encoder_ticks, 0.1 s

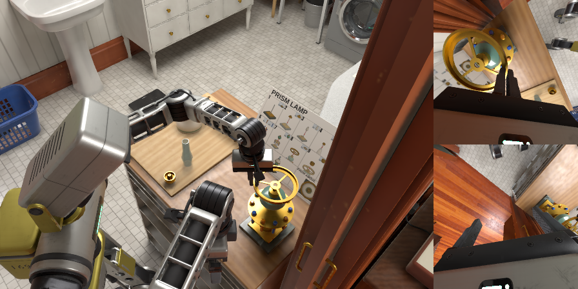R joints 134 30 -103 95 -52 97 -117, 389 -110 399, 0 0 -100, 0 100 0, 110. L joints 95 33 -77 84 -92 101 -47, 519 159 280, 11 -2 -99, -98 14 -11, 5. Torso joints 444. Base. Camera 378 -453 1151, 3 66 -75, 100 -5 0
3571,2393,876,3132,1458,3152,717,110,3130,2423,1175,3002,1003,3202,1510,5,444,0,0,2048

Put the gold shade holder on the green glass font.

3572,2393,876,3132,1458,3152,717,110,3125,2424,1173,3010,998,3193,1515,0,444,0,0,2048
